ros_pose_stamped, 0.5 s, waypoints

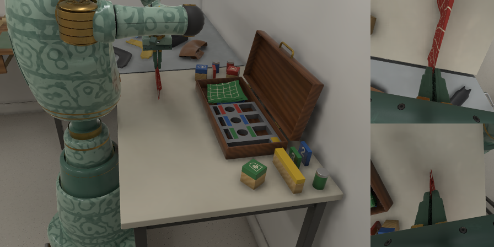R 310 98 964, -1 0 -100, -99 11 1, 3. L 334 321 963, 1 0 -100, -99 11 -1, 3. Base. Camera 92 -1146 1537, 22 80 -56, 97 -25 1
right_pose: {position: {x: 0.3097, y: 0.0984, z: 0.9644}, orientation: {x: 0.669, y: -0.744, z: -0.004, w: 0.001}}
right_gripper: {position: 0.0028}
left_pose: {position: {x: 0.3338, y: 0.3206, z: 0.9633}, orientation: {x: -0.668, y: 0.744, z: -0.002, w: 0.004}}
left_gripper: {position: 0.0027}
base: {forward: 0.0000, left: 0.0000, turn_left: 0.000}

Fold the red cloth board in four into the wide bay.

right_pose: {position: {x: 0.3116, y: 0.0967, z: 0.9727}, orientation: {x: 0.669, y: -0.744, z: -0.003, w: 0.003}}
right_gripper: {position: 0.0059}
left_pose: {position: {x: 0.3356, y: 0.3185, z: 0.9721}, orientation: {x: -0.671, y: 0.742, z: 0.001, w: 0.004}}
left_gripper: {position: 0.0056}
base: {forward: 0.0001, left: 0.0004, turn_left: 0.000}
